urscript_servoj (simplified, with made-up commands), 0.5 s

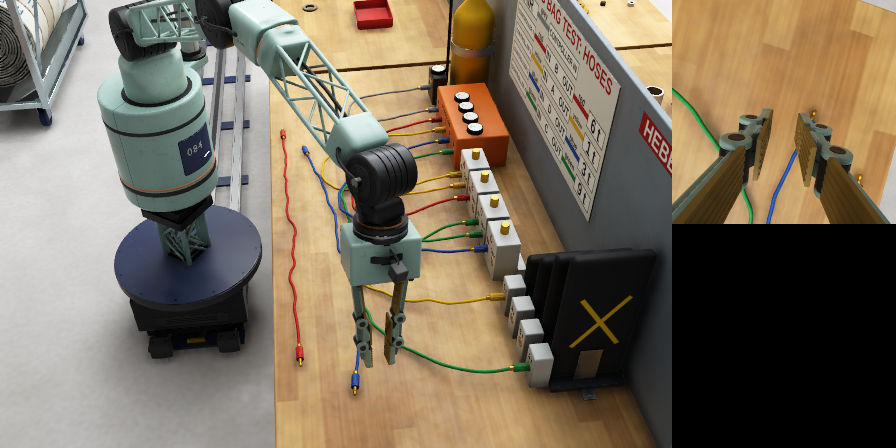R joints 26 62 46 -10 62 25, 1015 -527 885, 9 -21 -97, -73 -68 8, 28. Torso joints 34. Base. Camera 1418 -1261 1895, -41 64 -65, 86 51 -4
servoj([0.4457, 1.0905, 0.8047, -0.1721, 1.0759, 0.4401])
rq_move(214)
set_torso([0.034])
set_base([0.000, 0.000, 0.0000])

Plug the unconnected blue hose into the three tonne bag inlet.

servoj([0.5007, 1.1026, 0.7713, -0.0896, 1.1535, 0.6031])
set_base([0.000, 0.000, 0.0004])
